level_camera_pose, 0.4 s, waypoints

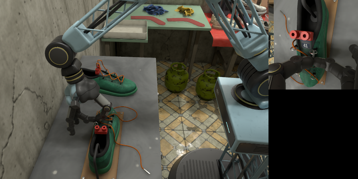R -131 598 519, 30 94 -17, -95 30 -1, 0, tips 0 -11 158, 30 94 177, 0 9 160, -30 94 176. Camera 701, 1 65 76, 100 -1 0
R467649380530594483405530499000t500500500i500500500m500500500r500500500

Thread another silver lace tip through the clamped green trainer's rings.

R467649376530591472405530495000t500506496i500501500m500489493
